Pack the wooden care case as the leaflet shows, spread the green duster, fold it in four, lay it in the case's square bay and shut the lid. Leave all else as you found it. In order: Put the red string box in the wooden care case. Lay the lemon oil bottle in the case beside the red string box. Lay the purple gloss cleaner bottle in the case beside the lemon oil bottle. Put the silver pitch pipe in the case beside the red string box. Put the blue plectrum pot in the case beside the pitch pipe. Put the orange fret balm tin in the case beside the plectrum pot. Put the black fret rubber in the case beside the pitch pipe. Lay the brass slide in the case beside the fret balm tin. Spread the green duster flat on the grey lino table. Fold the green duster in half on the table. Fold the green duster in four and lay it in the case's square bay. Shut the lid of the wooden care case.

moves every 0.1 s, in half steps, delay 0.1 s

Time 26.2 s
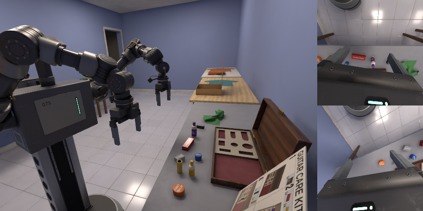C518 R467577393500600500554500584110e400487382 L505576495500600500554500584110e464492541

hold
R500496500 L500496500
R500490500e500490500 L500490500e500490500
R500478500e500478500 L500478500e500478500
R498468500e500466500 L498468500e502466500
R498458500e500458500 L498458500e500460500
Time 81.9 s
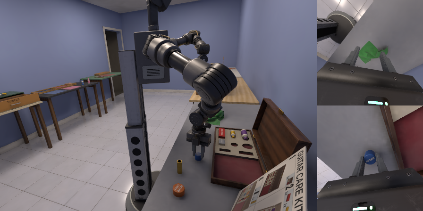C518 R545628428500600500583500444032e543524374 L587574583500600500598500522059e580474635

R552438522
R582432533
R606438543e586452545
R622456547e588460559
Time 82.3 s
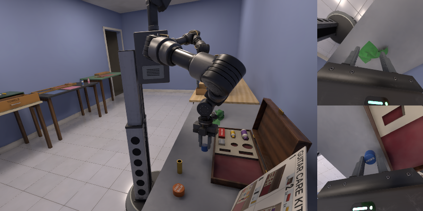C518 R559616433500600501583500444032e554517379 L587574583500600500598500522059e580474635

R628474549e583470565
R628492551
R628504551
R614524547
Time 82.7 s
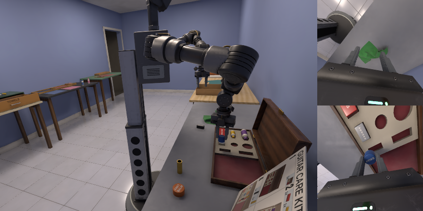C518 R584613443499600500583501444032e569513393 L587574583500600500598500522059e580474635

R600540539
R570548529
R544544518
R518528506
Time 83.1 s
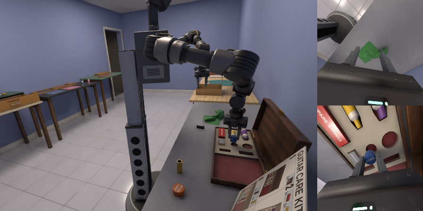C518 R599621449499600500583501444032e576518404 L587575583500600500598500522059e580474635

hold
hold
hold
hold
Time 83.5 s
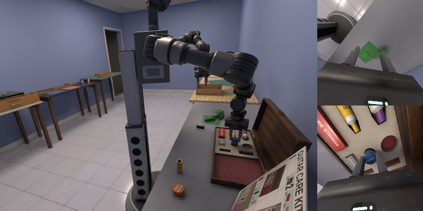C518 R600623449500600500583500444032e576519405 L587574583500600500598500522059e580474635

R500504500
R500512500
R500520500
R500524500
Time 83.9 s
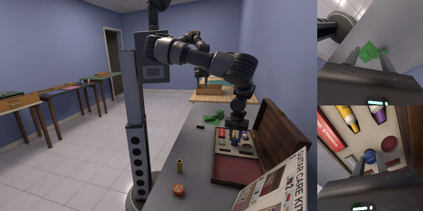C518 R600625449500600500583500444032e576520405 L587574583500600500598500522059e580474635

R500522500
R500516500
hold
hold
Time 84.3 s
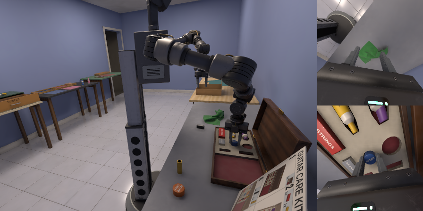C518 R600628449500600500583500444032e576523406 L587574583500600500598500522059e580474635

hold
R498500500500500500510
R498500500500500500508
hold
R500500500
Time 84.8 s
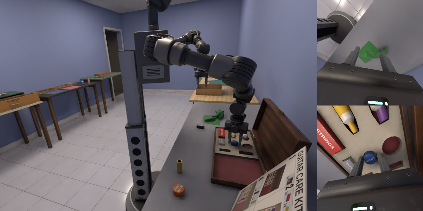C518 R600628449500600500583500444040e576523406 L587574583500600500598500522059e580474635

R500496500
R500486500
R494472496
R482456486
R458450464
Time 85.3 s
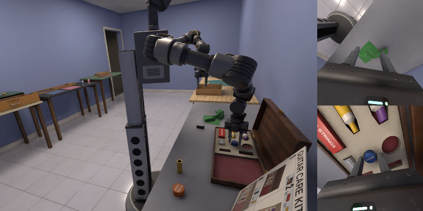C518 R599625449500600500583500444040e575520404 L587575583500600500598500522059e580474635

R432452443e459460424
R409458425500500500532
R397462415
R391468409
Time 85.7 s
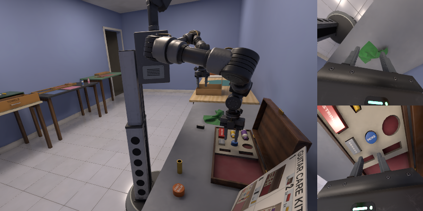C518 R586615438501600500583499444040e564513387 L587575583500600500598500522059e580474635

R389478409
R389486409
R387494409
R387498407
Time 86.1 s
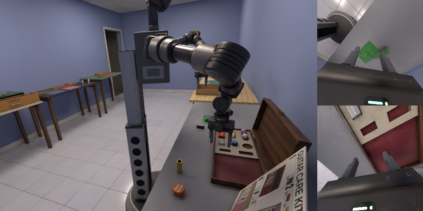C518 R565611420501600500583499444072e542509369 L587574583500600500598500522059e580474635

R387500407
R389500409
R387502409
R389506411
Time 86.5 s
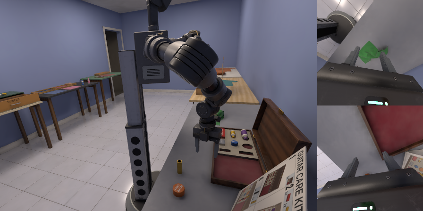C518 R543611402500600500583500444072e512504359 L587574583500600500598500522059e580474635

R391512411
R401528419
R409550425
R430556441
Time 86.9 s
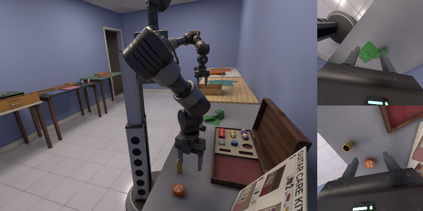C518 R522615385500600500583500444072e490498358 L587574583500600500598500522059e580474635

R450550456 L502500500
R472532474
hold
hold
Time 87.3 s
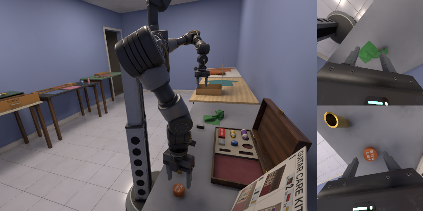C518 R513624378500600500583500444072e490499358 L587574583500600500598500522059e580474635

hold
hold
R500508500
R500516500
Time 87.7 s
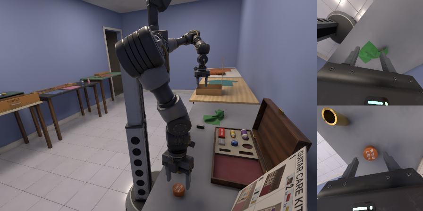C518 R513624378500600500583500444072e490499358 L587574583500600500598500522059e580474635

R500526500
R502532500
R500528500
R500518500
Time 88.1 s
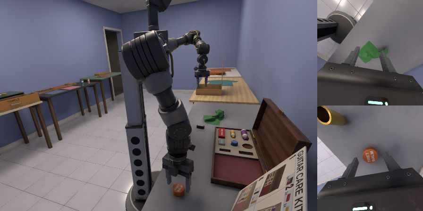C518 R513629378500600500583500444072e496502358 L587574583500600500598500522059e580474635

R498508500
R500502500500500500460
R500500500500500500460
R500500500500500500460
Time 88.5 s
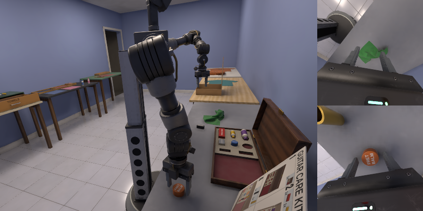C518 R513631378500600500583500444069e497503358 L587574583500600500598500522059e580474635

R500500500500500500460
R500500500500500500460
R500500500500500500490
R500498500500500500490
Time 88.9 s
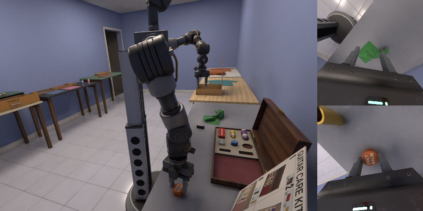C518 R513631378500600500583500444045e497503358 L587574583500600500598500522059e580474635

R502488502500500500490
R508476506
R524456516
R544442530
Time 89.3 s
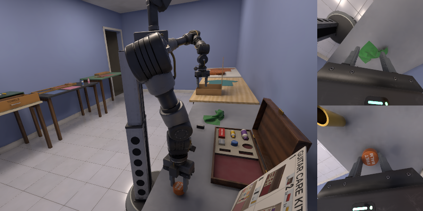C518 R515627379500600500583500444045e494501358 L587574583500600500598500522059e580474635

R568434543
R586438557
R605452567
R613472571
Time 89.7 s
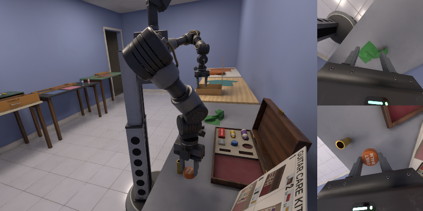C518 R530615389500600500583500444045e498501358 L587574583500600500598500522059e580474635

R617488573
R615496575
R617498577
R617500579
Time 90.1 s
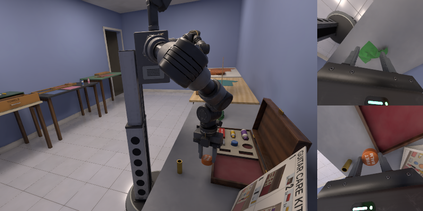C518 R553613403500600500583500444045e523509362 L587574583500600500598500522059e580474635

R619500577
R617500577
R615498575
R617498575
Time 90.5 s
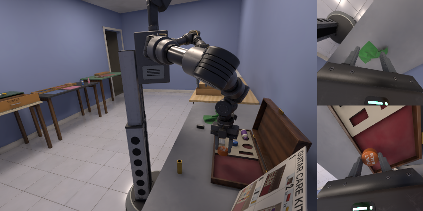C518 R576613418500600500583500444045e547514373 L587574583500600500598500522059e580474635

R615500575
R617500575
R615502575
R611506573
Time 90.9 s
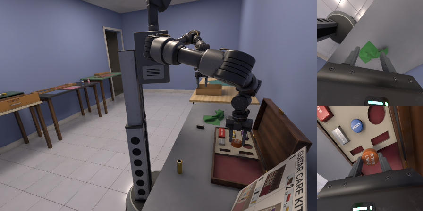C518 R598614432499600500583501444045e566516390 L587574583500600500598500522059e580474635

R596522563
R578538551
R550548534
R528544518
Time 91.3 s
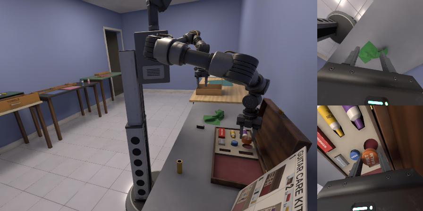C518 R614620443499600500583501444045e576521406 L587574583500600500598500522059e580474635

R510530504
hold
hold
hold
